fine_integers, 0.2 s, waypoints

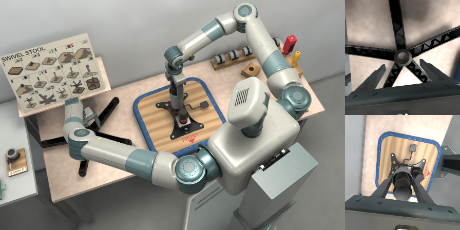R 551 -31 268, 0 0 -100, -98 19 0, 70. L 713 419 90, 0 0 -100, 1 -100 0, 122. Base. Camera -286 512 1784, 42 -26 -87, -58 -82 -4
55097,-3089,26842,-19960,24227,25,7024,71264,41900,9010,31405,126,-36,12200,0,0,0

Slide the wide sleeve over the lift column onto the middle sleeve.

55085,-3069,26622,-19958,24219,23,6659,71249,41899,9025,31415,127,-37,12200,9,-8,4
